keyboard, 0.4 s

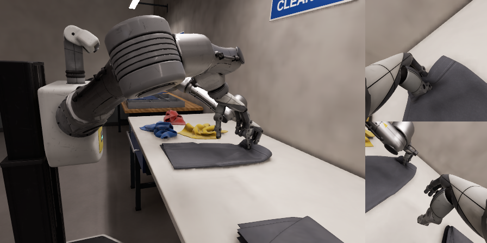R 163 215 718, 0 100 0, 91 0 42, 69, tips 12 9 134, 25 94 135, 7 94 136, -12 94 132. L 351 373 1017, -4 100 -2, -94 -5 -34, 2, tips 16 -36 134, 27 -54 136, 4 -55 137, -11 -51 132. Base. Camera 1227, 1 24 97, 100 -3 0

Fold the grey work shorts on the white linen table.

L> a27 r39 s9 x2 middle 0 2 0
